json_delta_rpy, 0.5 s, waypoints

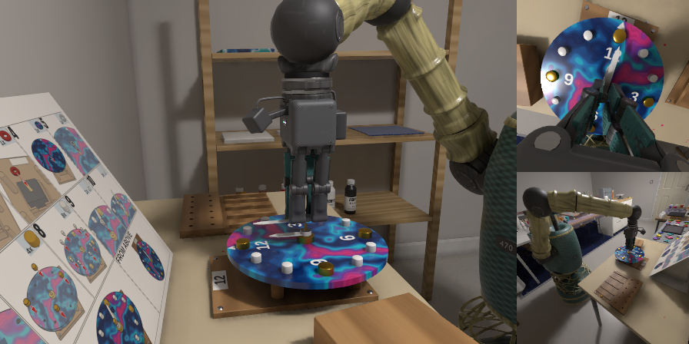R 710 134 106, -1 -1 -100, -10 -100 1, 11. Camera 889 598 284, -23 -94 -25, -97 24 -2

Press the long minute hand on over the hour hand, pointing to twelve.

{"arm": {"position": {"x": 0.0, "y": -0.7, "z": -7.9}, "rotation": {"roll": -0.2, "pitch": -0.4, "yaw": -0.8}, "grip": 0.07}}
